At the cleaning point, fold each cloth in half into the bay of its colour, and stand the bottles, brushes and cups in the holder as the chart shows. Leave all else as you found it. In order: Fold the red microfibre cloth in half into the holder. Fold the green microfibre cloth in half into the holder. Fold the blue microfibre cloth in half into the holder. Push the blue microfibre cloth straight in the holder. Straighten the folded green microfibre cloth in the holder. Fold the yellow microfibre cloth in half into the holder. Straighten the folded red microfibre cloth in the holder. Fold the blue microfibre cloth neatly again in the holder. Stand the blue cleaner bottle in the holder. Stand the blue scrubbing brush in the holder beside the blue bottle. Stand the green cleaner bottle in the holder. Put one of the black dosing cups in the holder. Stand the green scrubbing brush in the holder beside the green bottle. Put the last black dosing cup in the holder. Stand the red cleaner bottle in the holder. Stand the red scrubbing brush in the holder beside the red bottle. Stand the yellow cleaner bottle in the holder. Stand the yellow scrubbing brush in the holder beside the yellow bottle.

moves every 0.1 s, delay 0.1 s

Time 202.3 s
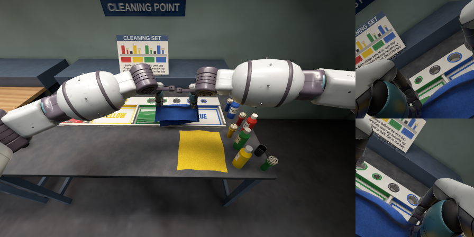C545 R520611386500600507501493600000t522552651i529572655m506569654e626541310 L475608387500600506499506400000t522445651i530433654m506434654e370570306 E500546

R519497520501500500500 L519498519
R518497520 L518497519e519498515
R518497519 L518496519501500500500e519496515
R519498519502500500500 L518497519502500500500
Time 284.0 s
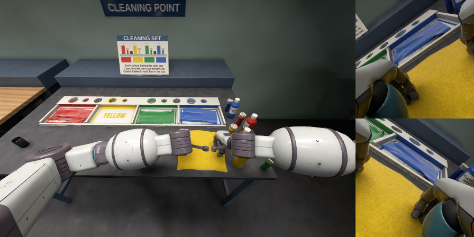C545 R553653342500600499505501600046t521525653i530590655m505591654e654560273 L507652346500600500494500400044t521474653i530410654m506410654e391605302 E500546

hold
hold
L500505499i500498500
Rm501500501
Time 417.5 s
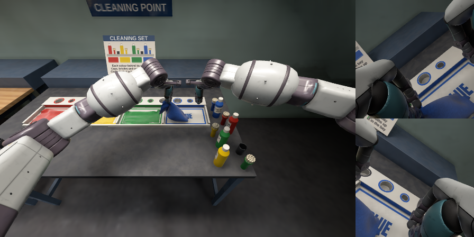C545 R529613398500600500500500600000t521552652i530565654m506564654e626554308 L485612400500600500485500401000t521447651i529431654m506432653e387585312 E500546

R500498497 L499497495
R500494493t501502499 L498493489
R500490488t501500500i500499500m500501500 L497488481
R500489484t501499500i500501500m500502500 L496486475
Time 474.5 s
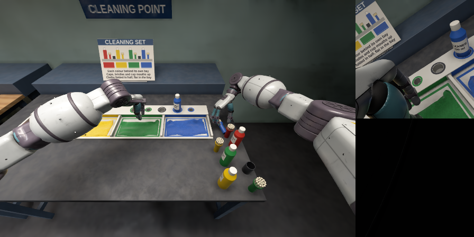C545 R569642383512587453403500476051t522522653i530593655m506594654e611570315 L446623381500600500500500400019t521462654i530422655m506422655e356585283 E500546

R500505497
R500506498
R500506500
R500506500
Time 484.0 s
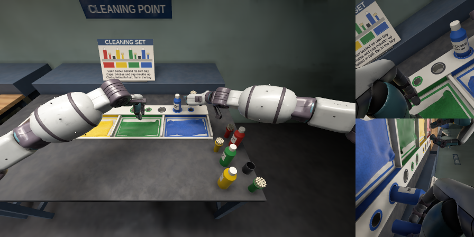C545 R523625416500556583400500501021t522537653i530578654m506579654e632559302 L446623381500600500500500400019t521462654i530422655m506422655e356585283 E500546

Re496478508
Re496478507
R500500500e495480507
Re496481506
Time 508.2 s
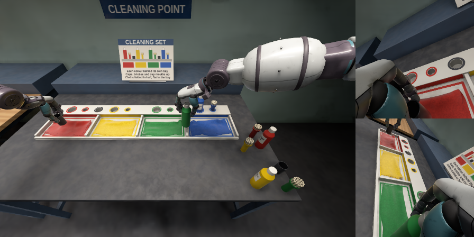C545 R508610374500600499417501556042t521525653i530588654m506587654e627517307 L332623379500600500532500405032t522469653i530417655m506417655e328554239 E500546

R465501534501507500500 L521500529501503500500e510519529
R465501535501506501500 L521500530501503500500e510515528
R466502535501506500500 L522500530501503500500e512517530
R466502535501507500500 L522501529500503500500e513517529
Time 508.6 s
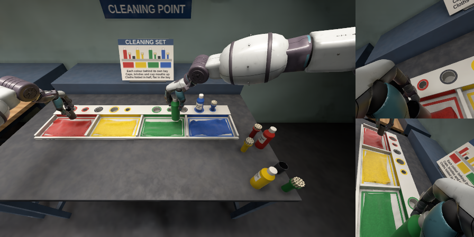C545 R496610385500600499422501562042t521525653i530588654m506587654e611518318 L340623389500600500529500404032t522469653i530417655m506417655e332562250 E500546

R466501535502507500500 L522500529500503500500
R466502535501507500500e459505518 L521501529500502501500
R466503535501506500500e457505517 L522502530501503501500
R466502535501506501500 L521502530501503500500
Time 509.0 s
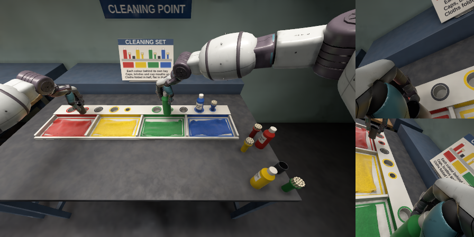C545 R480612401501600499428501570042t521525653i530588654m506587654e595520326 L349623403500600499525499403032t522469653i530417655m506417655e338568262 E500546

R468507534501506500500 L521506529501503500500
R469510533501506500500 L521508529500502500500
R473513529502505500500 L519511526500502501500
R480515523502504500500e469513507 L515513520500502501500
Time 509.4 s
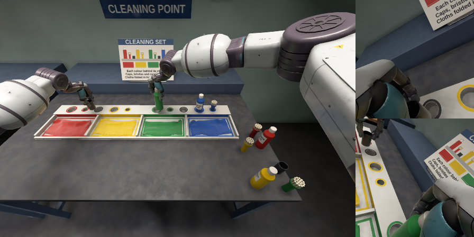C545 R467614414500600499434501575042t521525653i530588654m506587654e577524333 L358626415501600499521499402032t522469653i530417655m506417655e345573274 E500546

R489511515e480508504 L509509512
Re492505502 L504503505
L501499501501500500500
R502499500
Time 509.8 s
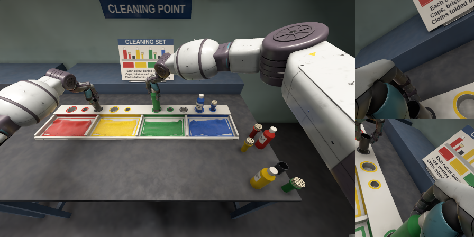C545 R463618419501600500436501577042t521525653i530588654m506587654e568528334 L361629419500600499520499402032t522469653i530417655m506417655e350576280 E500546

hold
L500501500
R498501500 L498503500
R497502500 L497503501
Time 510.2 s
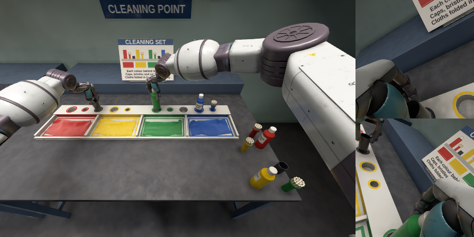C545 R463619419500600500436500577042t521525653i530588654m506587654e568529334 L361629419500600500520500402032t522469653i530417655m506417655e350576280 E500546

R496503500 L496504501
R497504501 L497504501
R499505501 L498505501
R500506500e498500500 L500506501
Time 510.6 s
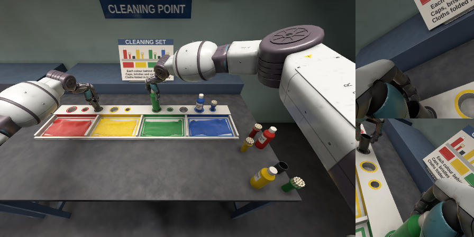C545 R461620419501600500436500577042t521525653i530588654m506587654e567530335 L360631420500600500520500402032t522469653i530417655m506417655e350577280 E500546

R500505500 L501506500
R500505500 L500506499
R500506500 L499505499
R500506499 L500506500
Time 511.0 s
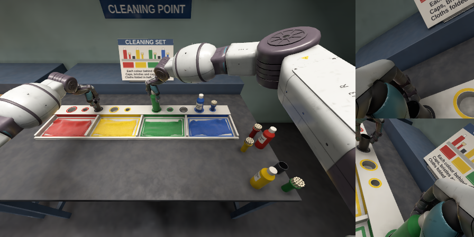C545 R461623419500600500436500577042t521525653i530588654m506587654e566531335 L360633420500600500520500402032t522469653i530417655m506417655e351578280 E500546

R500505500 L500506500
R500505500 L500507500
R500505500 L499506499
R500505499 L500507499
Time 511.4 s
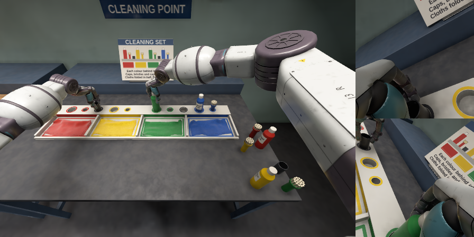C545 R461625419500600500436500577042t521525653i530588654m506587654e566532335 L360636420500600500520500402032t522469653i530417655m506417655e351579280 E500546

R500505499 L500506499
R500506499 L500506500
R500506500 L500506500
R500506500 L500506500
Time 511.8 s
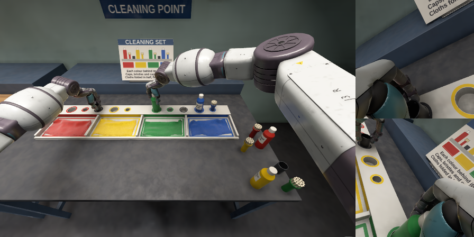C545 R461628419501600500436500577042t521525653i530588654m506587654e566534335 L360638420500600500520500402032t522469653i530417655m506417655e352580280 E500546

R500505500 L501506499
R500505500 L501506499
R500505500 L500506499
R500505500e498501500 L500506499
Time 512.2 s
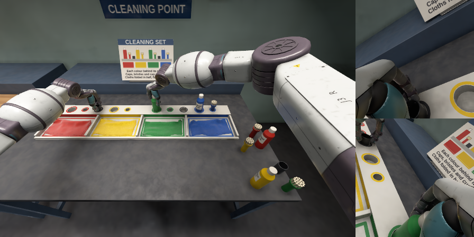C545 R462630419500600500436500577042t521525653i530588654m506587654e565536335 L360641420500600500520500402032t522469653i530417655m506417655e352581280 E500546

R500499499 L500499500
hold
L500498500
hold
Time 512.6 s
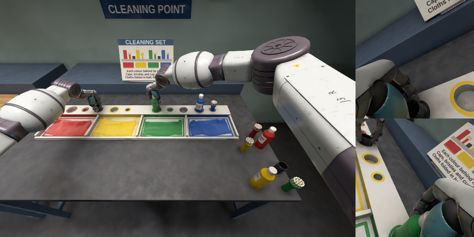C545 R462631419501600500436500577042t521525653i530588654m506587654e565536335 L360641420500600500520500402032t521469653i530417655m506416655e352581281 E500546

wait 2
R500500500t501510498i501494499m500497499 Lt501490498i500508498m500504499
Rt500503500i500498500m500499500 Lt500497500i500502500m500501500
Rt500499500i500501500m500501500 Lt500501500i500499500m500499500
hold
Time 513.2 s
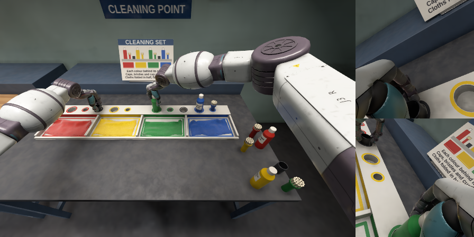C545 R462631419500600500436500577043t521524653i530588654m506588655e565536335 L360641420500600500520500402033t521470654i530416655m505416655e352581280 E500546

Rt500499500i500501500m500501500 Lt500501500i500499500m500499500
Ri500501500m500501500 Li500499500m500499500
Rt500497500i500503500m500504500 Lt500503500i500497500m500496500
Rt501494500i500508500m500509500 Lt500506499i500492499m500493499
Rt501492500i500510500m500511500 Lt500509499i500490499m500491499
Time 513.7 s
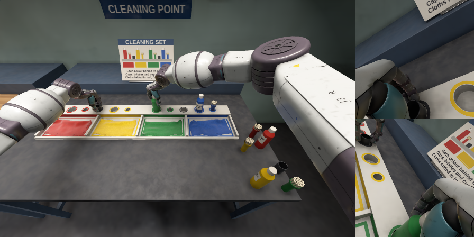C545 R462631419500600500436500577047t521523653i530590654m505590655e565536335 L360641420500600500520500402037t521471654i530414655m505414655e352581281 E500546

Rt501495500i500507500 Lt500508500m500492500
Lt500504500
Ri500501500m500501500
hold
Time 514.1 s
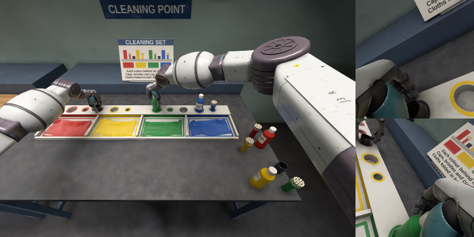C545 R462631419500600501436500577064t521516653i530599654m505601655e565536335 L360641420500600500520500402056t521480653i530404654m505404655e352581281 E500546

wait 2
R500498500 L500499500
R500491500 L500494500
R500480500499500501500 L500486500
R500467500 L500476500
R501459499 L501470500
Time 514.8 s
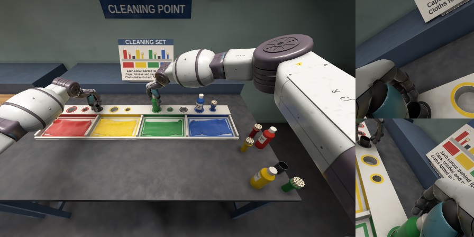C545 R462627419500600500436500577064t522516653i530600654m505601655e566534335 L360639420500600500520500402056t521480653i530404654m505404655e352580280 E500546

R505458496e512474496 L500468499
R511463492 L500471498
R518473486 L501476497
R525481482 L503481497
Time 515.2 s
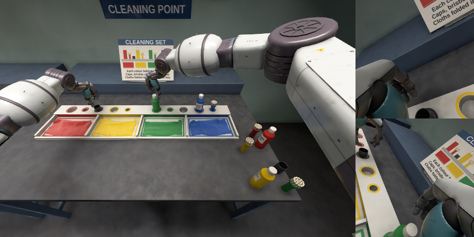C545 R463611418500600500436500577064t522516653i530600654m505601655e571525334 L360627420500600500520500402056t521480653i530404654m505404655e350576280 E500546

R532489478 L504487495
R537494474e541486487 L504489494
R539497472e541485485 L503492493
R539498472 L503493494
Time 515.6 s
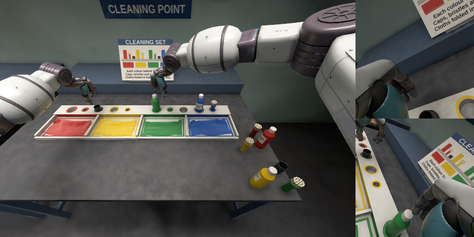C545 R475606409499600500436499577064t522516653i530600654m505601655e585519329 L361620418500600500520500402056t521480653i530404654m505404655e348574279 E500546

R539498472499501500500 L503494494
R540500473499502500500 L503496495500501500500
R540501474e540494479 L503497495
R540501474499502499500e538494478 L503497494500501500500
